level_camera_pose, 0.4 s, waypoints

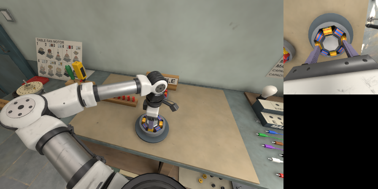R 52 471 335, 0 100 1, -24 1 -97, 74. Base. Head 14 43. Camera 552, 0 68 74, 100 0 0
R513618334500600501476501403074 B500500500 E500500

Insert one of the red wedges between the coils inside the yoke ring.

R509611340500600501476501403034
